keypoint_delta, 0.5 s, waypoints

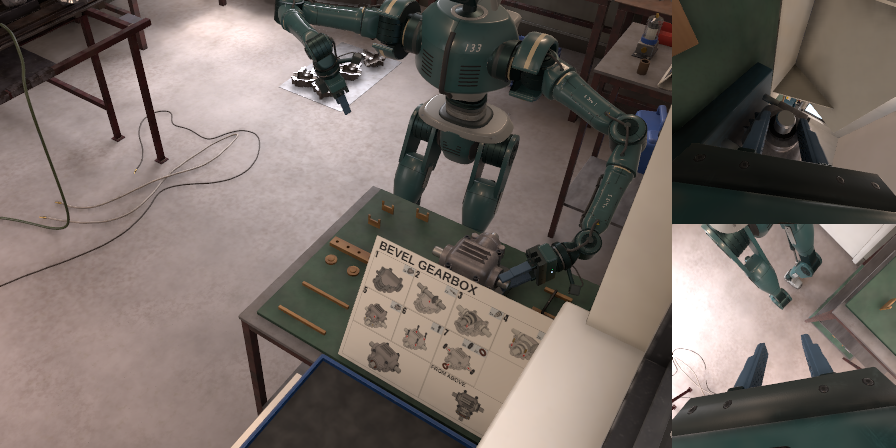R 7 1090 1637, 31 94 12, 36 0 -93, 48. L 380 1188 1042, -91 29 -29, -21 -94 -28, 38. Base. Camera 2157, -1 69 72, 100 1 0

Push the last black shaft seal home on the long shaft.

L500500499497486498504514506 B500500500
